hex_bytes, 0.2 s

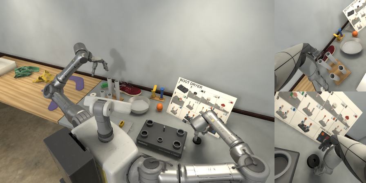R 393 929 749, 0 100 0, 70 0 71, 69, tips 12 8 134, 25 94 136, 7 94 135, -11 43 71. L -286 663 1126, 0 100 0, -70 0 -71, 104, tips 9 10 133, 25 -112 135, 7 -113 135, -11 -113 131. Base. Camera 993, -1 60 80, 100 1 0

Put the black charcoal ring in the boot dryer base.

7F4801814800800800556800800800800800800800800800800800800800800800800800800000800800800800800800800800800800800800800800800
